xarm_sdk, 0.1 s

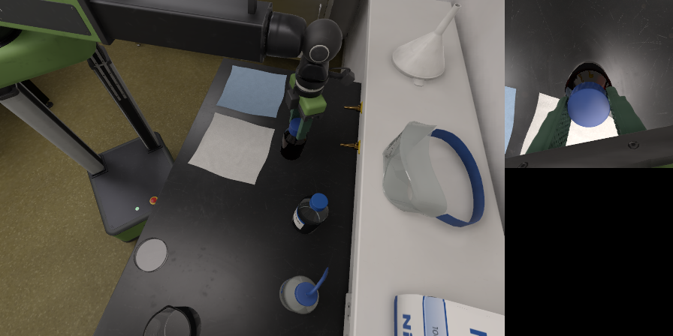R 616 601 156, 0 1 -100, 97 -26 0, 45. Camera 907 277 696, -40 25 -88, 51 86 1
arm.set_servo_cartesian([615.8, 600.7, 155.9, -179.8, -0.5, 75.0])
arm.set_gripper_position(351)

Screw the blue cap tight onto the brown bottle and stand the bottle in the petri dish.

arm.set_servo_cartesian([615.4, 600.4, 163.1, -179.8, -0.5, 75.0])
arm.set_gripper_position(239)
